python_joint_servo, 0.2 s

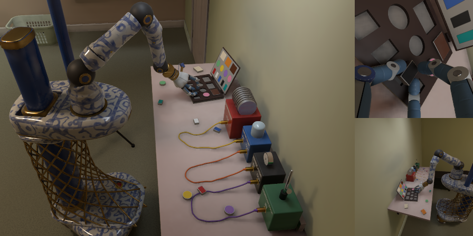R joints -37 52 12 115 41 -40 37, 505 354 36, 69 24 -68, 61 -70 37, 22, tips 0 -21 146, 13 7 145, -18 11 147. Torso joints 589. Base. Camera 573 -1028 1002, -9 76 -65, 99 12 0
arm.servo_j([-0.645, 0.903, 0.208, 2.001, 0.707, -0.696, 0.642])
arm.gripper.move(0.022)
arm.move_thumb(0.000, -0.021, 0.146)
arm.move_index(0.013, 0.007, 0.145)
arm.move_middle(-0.018, 0.011, 0.147)
torso.move(0.589)
base.move(0.000, 0.000, 0.000)

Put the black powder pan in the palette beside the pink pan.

arm.servo_j([-0.645, 0.903, 0.207, 2.001, 0.707, -0.695, 0.641])
arm.gripper.move(0.026)
arm.move_thumb(0.000, -0.023, 0.146)
arm.move_index(0.016, 0.009, 0.145)
arm.move_middle(-0.020, 0.012, 0.147)
